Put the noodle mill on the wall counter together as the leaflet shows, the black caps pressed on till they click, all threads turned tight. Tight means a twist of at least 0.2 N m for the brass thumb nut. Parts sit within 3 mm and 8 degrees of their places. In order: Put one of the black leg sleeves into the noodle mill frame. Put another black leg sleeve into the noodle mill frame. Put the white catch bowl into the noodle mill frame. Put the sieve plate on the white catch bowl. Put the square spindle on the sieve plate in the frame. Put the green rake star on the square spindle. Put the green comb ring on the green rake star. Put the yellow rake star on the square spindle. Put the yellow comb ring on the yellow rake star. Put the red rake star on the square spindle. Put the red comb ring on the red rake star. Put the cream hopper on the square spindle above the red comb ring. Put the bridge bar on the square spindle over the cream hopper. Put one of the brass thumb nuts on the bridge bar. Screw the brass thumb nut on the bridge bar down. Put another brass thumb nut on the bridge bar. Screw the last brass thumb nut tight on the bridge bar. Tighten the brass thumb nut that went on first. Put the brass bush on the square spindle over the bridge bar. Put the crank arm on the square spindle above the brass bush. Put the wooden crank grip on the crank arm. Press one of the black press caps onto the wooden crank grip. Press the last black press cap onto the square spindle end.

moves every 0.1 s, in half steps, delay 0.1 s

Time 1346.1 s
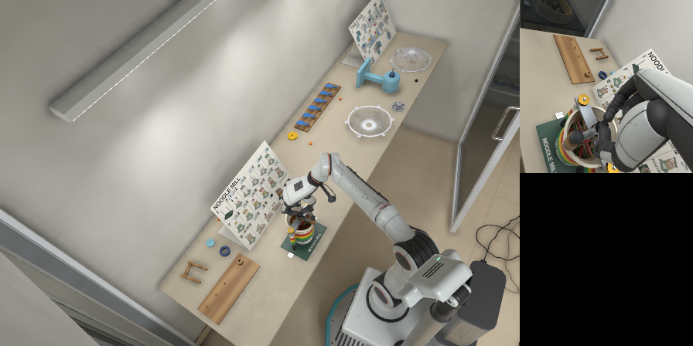C552 R488823442500600497401500489002t524548655i526579657m509563592r486560583l469558575e573756366

R503508500m500499502r500500501l501500501
R503516500m500499504r500499502l501499502
R500520500m500499504r500499503l501499503
R500526500m500500504r500499503l500499503
R503530500
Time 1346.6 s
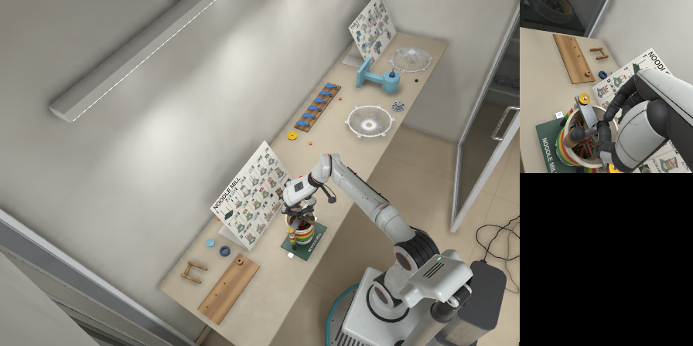C552 R488824442500600497401499489002t524548654i526580656m509562597r486559586l470557578e573756366

R503528500m499500502r500500502l500500502
R503522500i501494499
R501518501
R501508501t501507499i501493499r500500499l501500499
R503494500t501508498i501492498m500501499
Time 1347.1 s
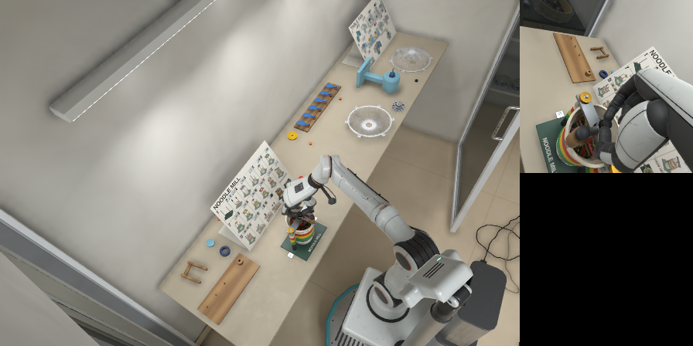C552 R488826442500600497401499489003t524547654i526580656m509562599r486559588l469557580e573756366

R501484499
R501476499t501509497i501491496m500500498r500500498l500500499
R500482500
Rt501510496i502490495l500501499
hold
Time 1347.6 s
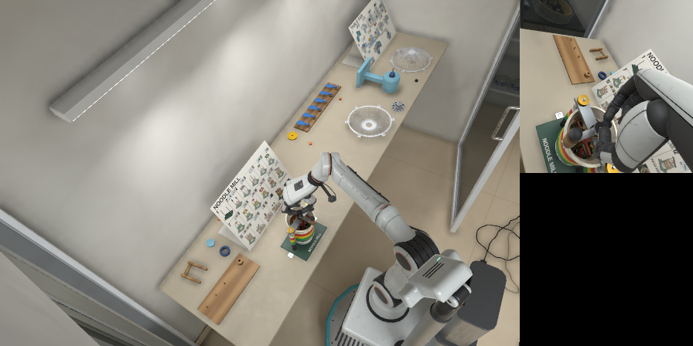C552 R488822442500600497401500489003t524547655i526580657m509562597r486558586l469557578e573756366

Rt501511496i502489494m500501498r499501498l501501499
Rt502512496i502488494l501500499
R500502500500496500500
R499504501500490500500t502513495i502487493m500500499r500500498l500500499
R499504501500490500500
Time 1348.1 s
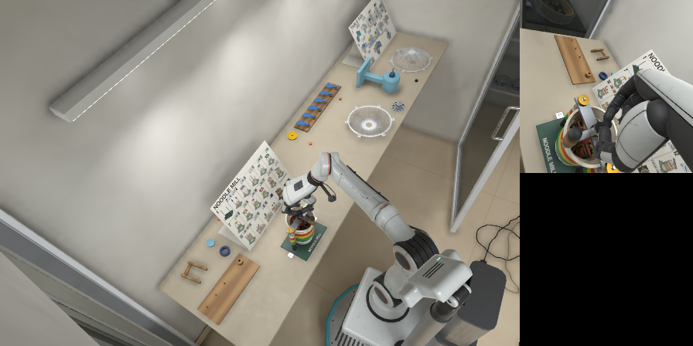C552 R488822442500600497401500487003t524547655i526580657m509563595r486559584l470557577e573756366

R499504501500492500500t502510496i502489495m500500499
R499502501500494500500t501504499i501496499r500500501
Rt500499500i500501500m500500501l501500501
Rt500499500m500500501
Rt500498500i500502499
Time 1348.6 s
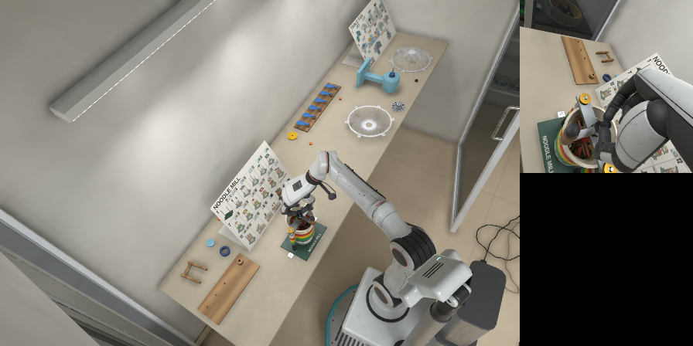C552 R487823443501600497402500481005t524546655i526582658m509563594r486559584l469558576e572756369

Rt500498499i500502499
Rt500495499i499507499m500500502r500500501l500499501
Rt500491500i498511499m500500503r500500503l500499502
Rt500495500m500500503r500501505l500500504
R501500499t500499500m500500503r500501505l500501504
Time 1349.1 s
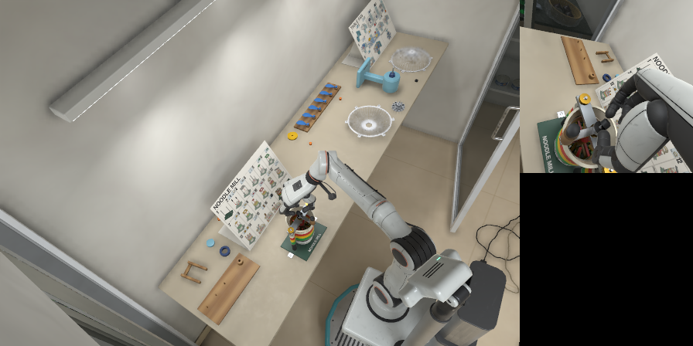C552 R487823443501600497402500481017t524538655i524591656m509563597r486559587l469557578e572756369

Ri500501500m500499507r500500503l501500502
Rm500499507r500499502l501500502
Rr500499502
Rl500499502
Rr500499502
R500498500
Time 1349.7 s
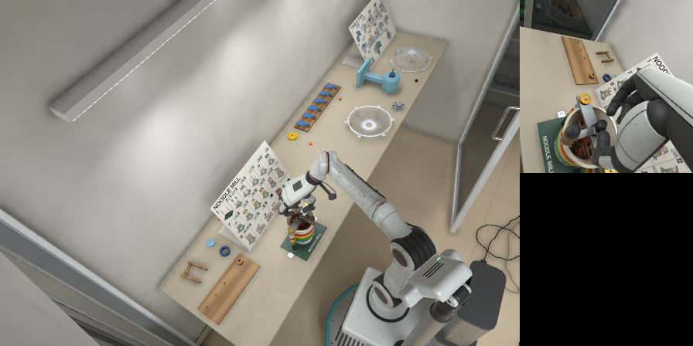C552 R487823443501600497402500481017t524539654i524594656m509561605r486558592l469556583e572756368

R500492500l501499501
R501488499r500499501
R506484497504500501500
R510484496506500503500
R510488496
